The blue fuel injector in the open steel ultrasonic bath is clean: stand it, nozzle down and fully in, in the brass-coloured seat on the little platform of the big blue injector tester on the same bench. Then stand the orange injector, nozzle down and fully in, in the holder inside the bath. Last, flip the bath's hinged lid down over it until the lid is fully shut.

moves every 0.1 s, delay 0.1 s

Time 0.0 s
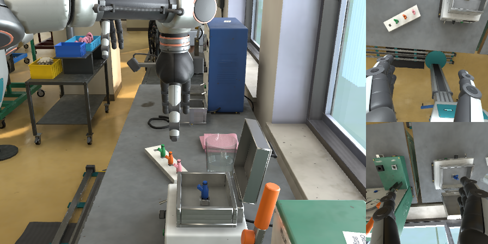C521 R495573441500600500500500600126t500425645i523574647m500574647r477574647e429512390 L443555543500600500500500400126t500576645i523426647m500426647r477426647e410512618

hold
R501504503500500499500t500506500i500494500m500494500r500494500
R502509509501500498500t500511500i500489500m500489500r500489500
R504517517501500496500t500511500i500489500m500489500r500489500
R506525524501500494500t500509499i500490499m500490499r500490499
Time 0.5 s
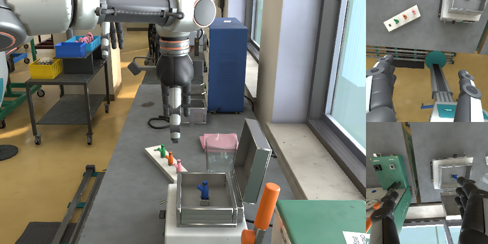C521 R495576444502600501500499600116t500432646i523565647m500565647r477565647e430512390 L443555543500600500500500400126t500576645i523426647m500426647r477426647e410512618

R508530529502501493500t500507499i500489499m500489499r500489499
R508532530503501493500t500506500i500489500m500489500r500489500
R508531530502500492500t500506500i500488500m500488500r500488500
R507531530502500492500t500507500i500489500m500489500r500489500
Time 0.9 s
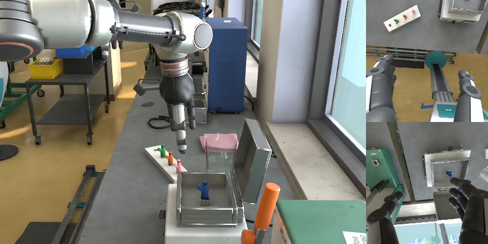C521 R499589456512599503501497600095t500440645i523553647m500553647r477553647e434517395 L443555543500600500500500400126t500576645i523426647m500426647r477426647e410512618

R507532530503500492500t500508500i500495500m500495500r500495500
R507532530503500492500t500509500i500496500m500496500r500496500
R508532530502500492500t500510499
R508532530502500492500t500501500i500497500m500497500r500497500
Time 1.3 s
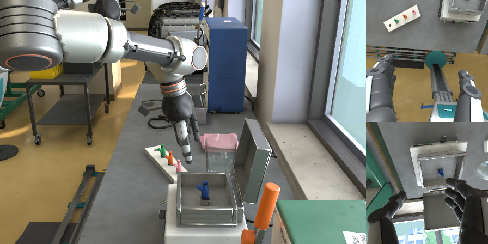C521 R502603470523597506501493600079t500448645i523545647m500545647r477545647e438523403 L443555543500600500500500400126t500576645i523426647m500426647r477426647e410512618

R508531530502500492500t500511500i500492500m500492500r500492500
R507530529502501492500t500503500i500499500m500499500r500499500
R506525524502501493500t500507500i500498500m500498500r500498500
R504519517502500495500t500501500i500503500m500503500r500503500
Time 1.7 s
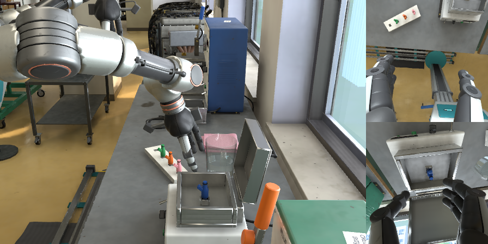C521 R506617483534594508501491600068t500455645i523540647m500540647r477540647e442529414 L443555543500600500500500400126t500576645i523426647m500426647r477426647e410512618

R503510510
R501504503t500499500
R500500500500500499500
hold
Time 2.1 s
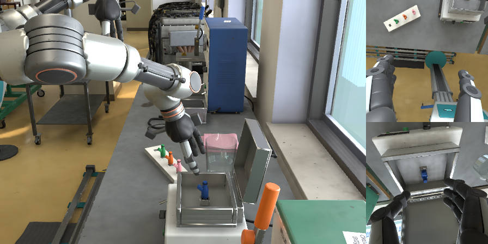C521 R507621486537592510500490599069t500456645i523542647m500542647r477542647e443532418 L443555543500600500500500400126t500576645i523426647m500426647r477426647e410512618

Rt500500499i500499500m500499500r500499500
R502504500t500506500i500494500m500494500r500494500
R504510500t500512500i500488500m500488500r500488500
R507518500t500512500i500488500m500488500r500488500e502510507
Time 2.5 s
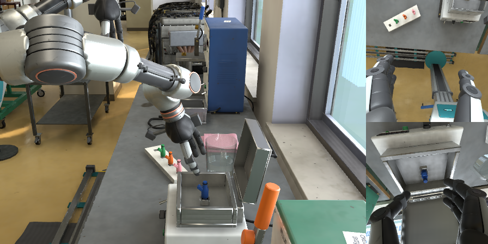C521 R507622486537592509500490599064t500458645i523540647m500540647r477540647e443533418 L443555543500600500500500400126t500576645i523426647m500426647r477426647e410512618

R511526500t500512500i500488500m500488500r500488500e503518509
R511529500t500504500i500498500m500498500r500498500
R509527500t500514497i500493499m500493499r500493499
R507523501t500504500i500497500m500497500r500497500
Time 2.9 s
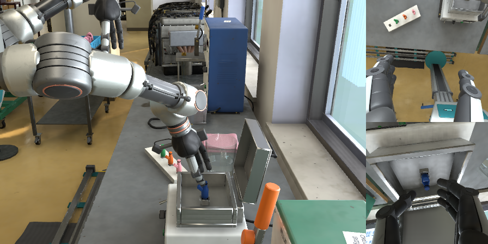C521 R512633486537592509501490599043t500469645i523529647m500529647r477529647e445540422 L443555543500600500500500400126t500576645i523426647m500426647r477426647e410512618

R505519500t500510498i500494499m500494499r500494499
R503516500t500499500i500501500m500501500r500501500
R501514500t500498500i500501500m500501500r500501500
R501509500t500496501
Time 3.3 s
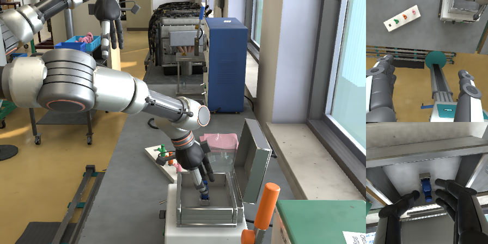C521 R514641487537592509500490599032t500476644i523525646m500525646r477525646e445548424 L443555543500600500500500400126t500576645i523426647m500426647r477426647e410512618

R501504500
R500501500
hold
hold
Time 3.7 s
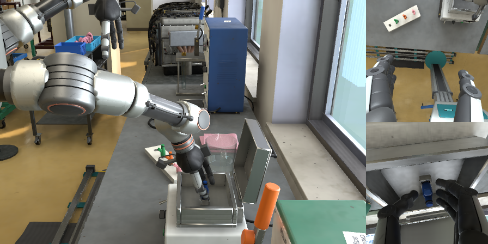C521 R514643487537592509500490599036t500473645i523526646m500526646r477526646e445550425 L443555543500600500500500400126t500576645i523426647m500426647r477426647e410512618

Rt500506500i500495500m500495500r500495500
Rt500511500i500489500m500489500r500489500
Rt500508500i500492500m500492500r500492500
Rt500503499i500499500m500499500r500499500
Rt500501500i500499500m500499500r500499500
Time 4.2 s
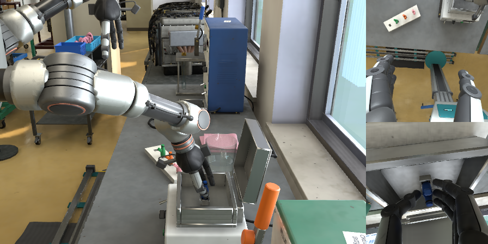C521 R514643487537592509500490599021t500480645i523518646m500519646r477518646e445550425 L443555543500600500500500400126t500576645i523426647m500426647r477426647e410512618

Rt500501500
Rt500504499i500497499m500497499r500497499
Rt500502500i500498500m500498500r500498500
Rt500501500i500500501m500499500r500500501
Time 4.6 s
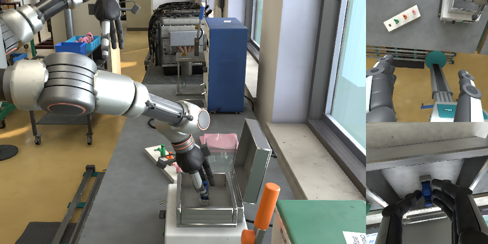C521 R514643487537592509500490599020t500481645i523518646m500518646r477518646e445550425 L443555543500600500500500400126t500576645i523426647m500426647r477426647e410512618

Rt500503499i500499500m500498500r500499500
Rt500505498i500498499m500497499r500498499
hold
R500495500t500505499i500498500m500496499r500498500
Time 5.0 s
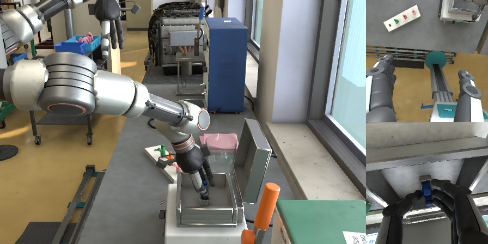C521 R514643487537592509500490599018t500483644i523517646m500518647r477517646e445550425 L443555543500600500500500400126t500576645i523426647m500426647r477426647e410512618

R500487500t500504499m500495499
R500477500i500499500r500499500
R500468500i500499499m500494498r500499499
R499459499
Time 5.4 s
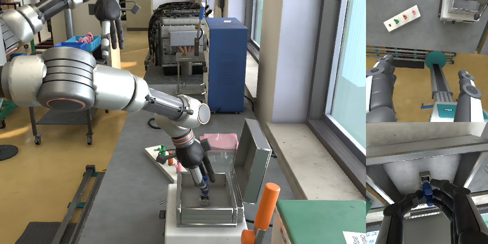C521 R514637487538592509500490599017t500484644i523515646m500519647r477515646e445546424 L443555543500600500500500400126t500576645i523426647m500426647r477426647e410512618

R498452498i500499500r500499500
R497449497500500500500
R495448496
R494448495
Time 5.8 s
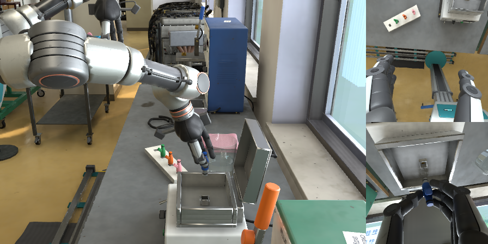C521 R513620486538592510500490599017t500484644i523514645m500518647r477514645e443533419 L443555543500600500500500400126t500576645i523426647m500426647r477426647e410512618

R494447495
R494449495
R495453496
R496462497
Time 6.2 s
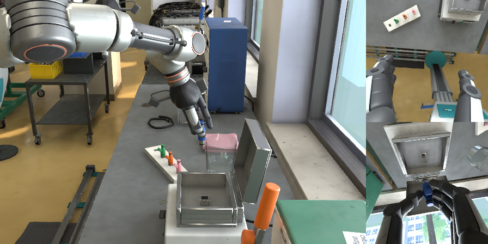C521 R511597484538592510500489599017t500484644i523514646m500518647r477514646e439520414 L443555543500600500500500400126t500576645i523426647m500426647r477426647e410512618

R498474498
R499486498
R500495499
hold
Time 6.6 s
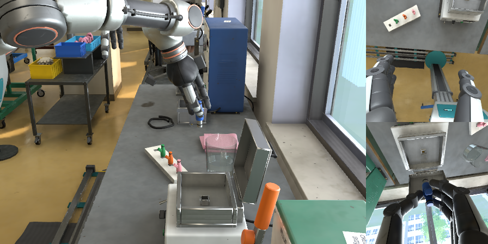C521 R509581482538592510500489599017t500484644i523514646m500518647r477514646e437514412 L443555543500600500500500400126t500576645i523426647m500426647r477426647e410512618

hold
hold
B500501500
B500504501
B500509503
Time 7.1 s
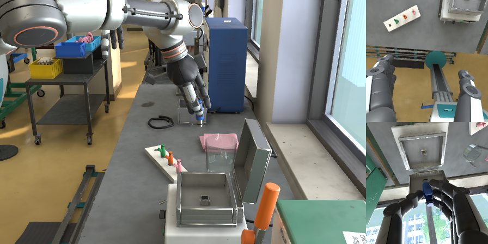C521 R509581482538592510500489599017t500484644i523514646m500518647r477514646e437514412 L443555543500600500500500400126t500576645i523426647m500426647r477426647e410512618

B500513504
B500517505
B500521506
B500525507
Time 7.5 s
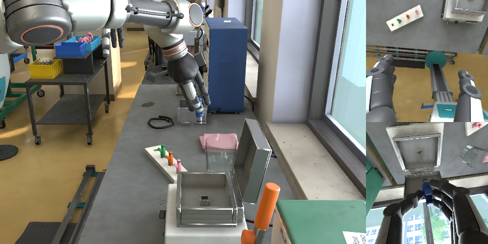C521 R509582488538592510499489599017t500484644i523514646m500518647r477514646e438514418 L443555548500600500501500400126t500576645i523426647m500426647r477426647e409512624

B501529508
B501533510
B501537511
B502541512
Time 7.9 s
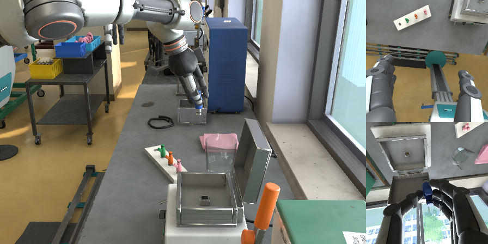C521 R509582506537592511497489599017t500484644i523514646m500518647r477514646e440514434 L441555565500600500504500400126t500576645i523426647m500426647r477426647e405512639

Rm500493498 B502544512
B502547513
B503550515
B504554516
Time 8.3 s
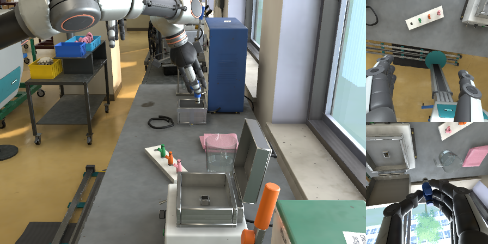C521 R509582533537592512493490599017t500484644i523514646m500518647r477514646e443514457 L439555589500600500507500400126t500576645i523426647m500426647r477426647e400512661

B505557516
B506559516
B507561517
B508564518
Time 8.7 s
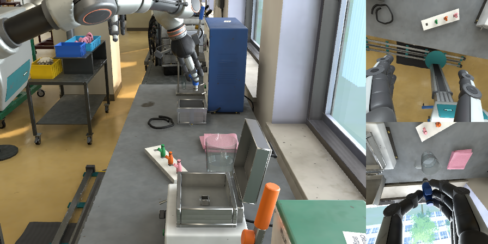C521 R509582567536592514488490599017t500484644i523514646m500518647r477514646e446514488 L436555619500600500512500401126t500576645i523426647m500426647r477426647e394512689

B509566519
B511567520
B512569520
B513570520
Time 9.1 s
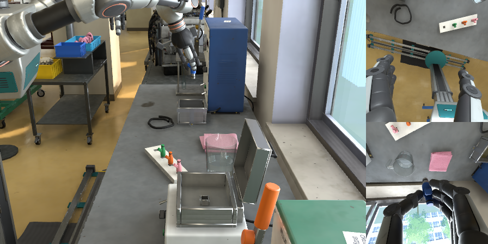C521 R508581606535592516482490598017t500484644i523514646m500518647r477514646e450514524 L432555654500600500518500402126t500576645i523426647m500426647r477426647e386512722

B514571520
B515571521
B517572521
B518572521
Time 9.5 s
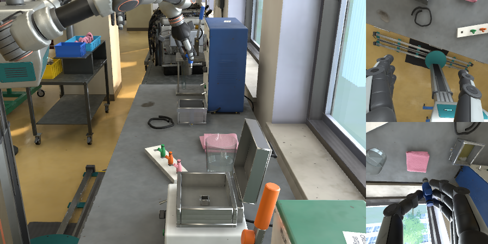C521 R506582650534592518476490597017t500484644i523514646m500518647r477514646e453514564 L427555693500600500524500403126t500576645i523426647m500426647r477426647e377512757

B519571520
B520570520
B521570520
B522569521
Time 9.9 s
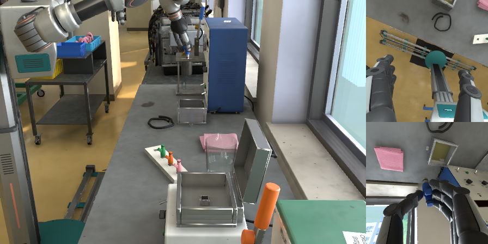C521 R503582694533592520470490595017t500484644i523514646m500518647r477514646e456514604 L422555732500600500531500405126t500576645i523426647m500426647r477426647e368512792

B523567520
B524565520
B524563519
B524561519
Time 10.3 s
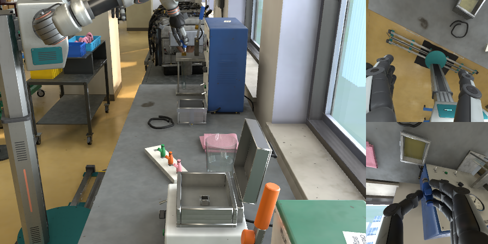C521 R501581731532592522465490593017t500484644i523514646m500518647r477514646e459514644 L418555764500600500536500407126t500576645i523426647m500426647r477426647e359512826

B524559518
B524557517
B524554517
B524551516
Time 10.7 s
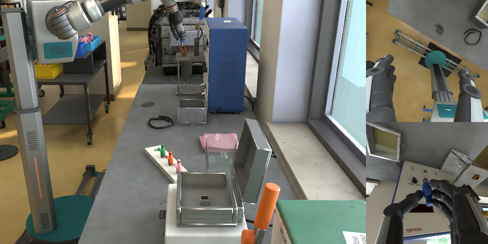C521 R497581774530592524459490591017t500484644i523514646m500518647r477514646e461514680 L412555802500600500542500409126t500576645i523426647m500426647r477426647e350512856

B523548515
B522545514
B521542514
B519539513
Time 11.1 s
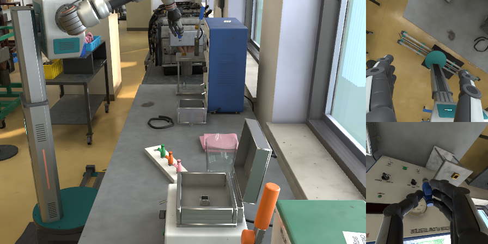C521 R494582806529592526455490588017t500484644i523514646m500518647r477514646e462514710 L408555829500600500546499411126t500576645i523426647m500426647r477426647e344512880

B518535511
B518531510
B516528509
B514525508
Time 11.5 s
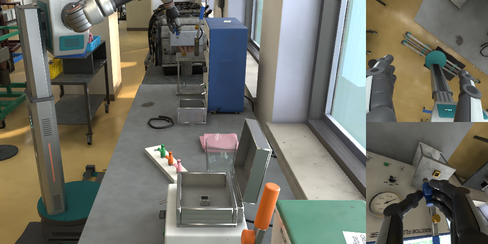C521 R491581830528592527451490587017t500484644i523514646m500518647r477514646e463514732 L404555850501600500549499413126t500576645i523426647m500426647r477426647e338512898

B512521507
B510517506
B508514505
B506511504
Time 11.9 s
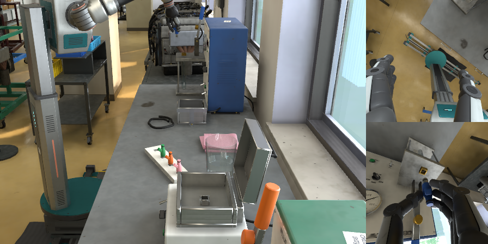C521 R489582844528592527449490586017t500484644i523514646m500518647r477514646e463514746 L402555863500600500551499414126t500576645i523426647m500426647r477426647e335512909

B504507503
hold
hold
hold
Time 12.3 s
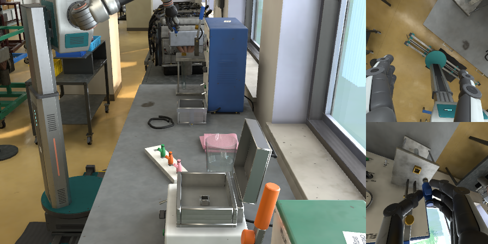C521 R488582849527592528449490585017t500484644i523514646m500518647r477514646e463514751 L401555867500600500552500415126t500576645i523426647m500426647r477426647e333512913

hold
hold
hold
R504506501
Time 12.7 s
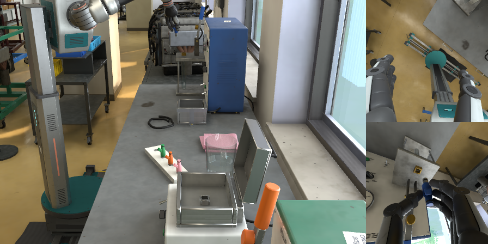C521 R488581848527592528449489585017t500484644i523514646m500518647r477514646e463514751 L401555866500600500552500414126t500576645i523426647m500426647r477426647e333512913

R510512500
R518520500
R523528501500501500500
R521534501
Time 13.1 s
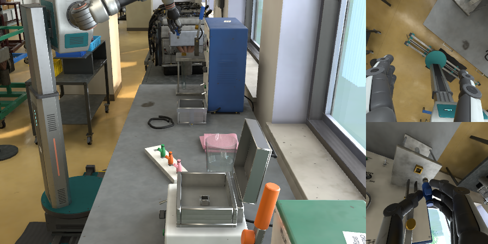C521 R491585849527592528449490585017t500484644i523514646m500518647r477514646e465518752 L400555867500600500552500414126t500576645i523426647m500426647r477426647e333512913

R516534501
R509527501
R502517500
R499508499
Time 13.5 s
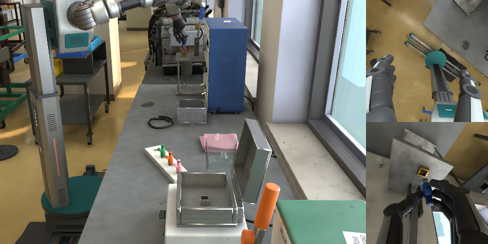C521 R500601849527592527449490586017t500484644i523514646m500518647r477514646e467528754 L401555867500600500552500414126t500576645i523426647m500426647r477426647e333512913

hold
R500500500
hold
hold
R500503499
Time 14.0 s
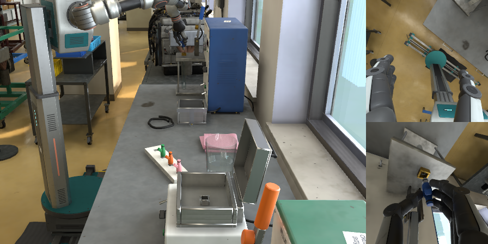C521 R500603849527592527449490586017t500484644i523514646m500518647r477514646e467529755 L401555867500600500552500414126t500576645i523426647m500426647r477426647e333512913

R500506499
R500508499
R500510499
R500511500
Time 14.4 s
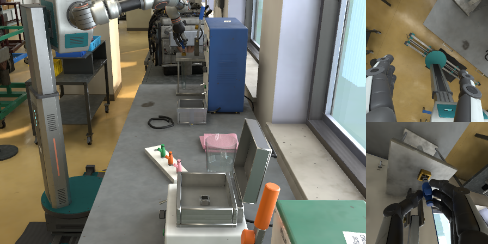C521 R500606849527592527449490586017t500484644i523514646m500518647r477514646e467530755 L401555867500600500552500414126t500576645i523426647m500426647r477426647e333512913

R501510500
R500510500
R500509500
R500505500
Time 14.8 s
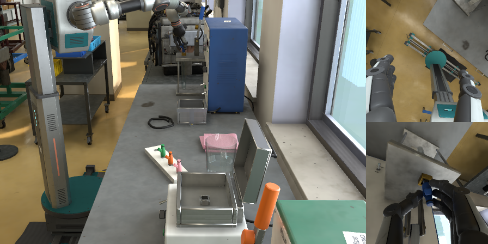C521 R500610849527592527449490586017t500484644i523514646m500518647r477514646e468533755 L401555867500600500552500414126t500576645i523426647m500426647r477426647e333512913

hold
hold
Rt500501500m500496499
Rt500501500m500499500
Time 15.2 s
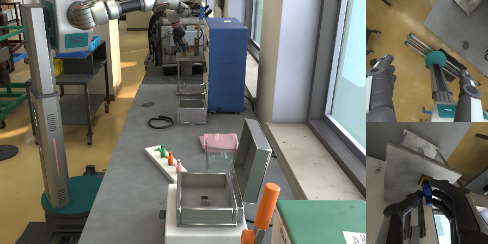C521 R500611849528592527449490586016t500484644i523514646m500518647r477514646e468533755 L401555867500600500552500414126t500576645i523426647m500426647r477426647e333512913

Rt500499500i500501500m500501500r500501500
Rt500498500i500502500m500502500r500502500
Rt500497500i500503500m500502500r500503500
Rt500497500i500504500m500503500r500504500
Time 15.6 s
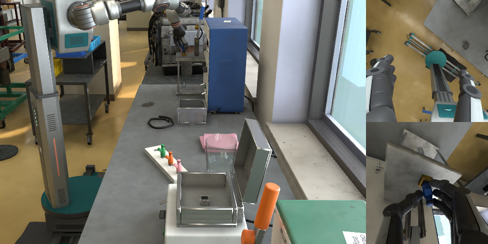C521 R500611849527592527449490586020t500482644i523515646m500520647r477515646e468533755 L401555867500600500552500414126t500576645i523426647m500426647r477426647e333512913

Rt500496500i500505500m500503500r500505500
Ri500505501m500501500r500505501
Rt500497501
Ri500503501r500503501
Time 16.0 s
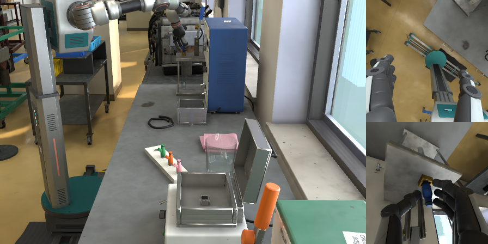C521 R500611849527592527449490586025t500479644i523519646m500522647r477519646e468533755 L401555867500600500552500414126t500576645i523426647m500426647r477426647e333512913

R499496500t500494500i500506500m500504499r500506500
R498489499m500504500
R495479497
R492467495
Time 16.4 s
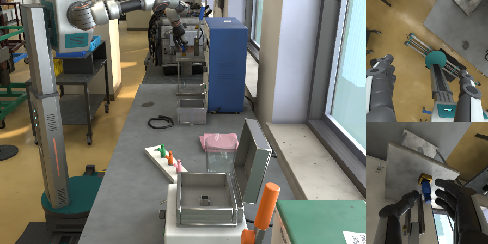C521 R499608849527592527449490586033t500474645i523525646m500525646r477525646e468532755 L401555867500600500552500414126t500576645i523426647m500426647r477426647e333512913

R485463491t500499500
R475467485
R468474481e496469480
R465481480e495472482
